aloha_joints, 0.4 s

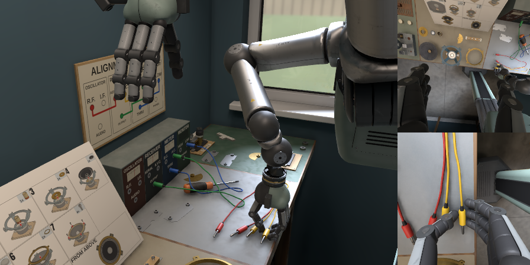R joints 80 10 -123 127 -67 -29 26, 257 -61 18, 1 0 -100, -100 5 -1, 12, tips 0 -19 145, 23 11 146, 0 11 146, -23 10 146. L joints -10 142 40 118 -78 54 -122, 402 273 494, 0 0 -100, 0 -100 0, 126, tips 0 76 145, 23 -74 147, 0 -74 147, -23 -74 147. Torso joints 843. Base. Camera 139 767 622, 34 -87 -37, -93 -36 0
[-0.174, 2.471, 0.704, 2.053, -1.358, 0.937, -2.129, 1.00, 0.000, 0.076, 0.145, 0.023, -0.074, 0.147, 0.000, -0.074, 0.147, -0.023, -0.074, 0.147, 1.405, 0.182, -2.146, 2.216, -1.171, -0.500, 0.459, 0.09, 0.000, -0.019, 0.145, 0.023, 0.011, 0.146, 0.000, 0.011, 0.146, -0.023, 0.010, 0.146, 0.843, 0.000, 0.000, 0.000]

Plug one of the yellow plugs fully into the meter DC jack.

[-0.174, 2.472, 0.704, 2.051, -1.358, 0.938, -2.131, 1.00, 0.000, 0.076, 0.145, 0.023, -0.074, 0.147, 0.000, -0.074, 0.147, -0.023, -0.074, 0.147, 1.397, 0.186, -2.149, 2.207, -1.160, -0.492, 0.442, 0.00, 0.000, -0.006, 0.140, 0.023, 0.005, 0.144, 0.000, 0.005, 0.144, -0.023, 0.005, 0.144, 0.842, 0.000, 0.000, 0.000]
